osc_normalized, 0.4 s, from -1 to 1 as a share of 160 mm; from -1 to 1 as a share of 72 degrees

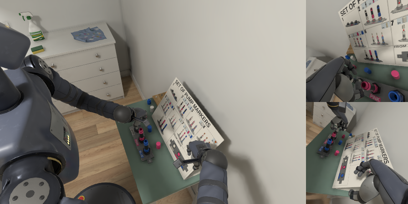R 519 -157 203, 0 0 -100, 34 94 0, 45, tips 15 16 124, 23 77 125, 6 77 125, -10 40 66, -22 40 60. L 412 143 131, 0 0 -100, -77 -64 0, 10, tips 18 -29 106, 17 -65 108, 7 -43 73, -10 -41 64, -21 -39 59. Camera 243 -423 929, 26 63 -73, 91 -41 -3

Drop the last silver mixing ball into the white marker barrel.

[0.000, 0.000, 0.000, 0.000, 0.000, 0.000, 0.05, 0.000, 0.000, 0.000, 0.000, 0.000, 0.000, 0.000, 0.000, 0.000, 0.000, 0.000, 0.000, 0.000, 0.000, 0.000, 0.319, 0.397, -0.092, 0.001, 0.002, -0.044, 0.78, 0.000, 0.000, 0.000, 0.000, 0.000, 0.000, 0.000, 0.000, 0.006, 0.000, 0.001, 0.009, 0.000, 0.000, 0.000]
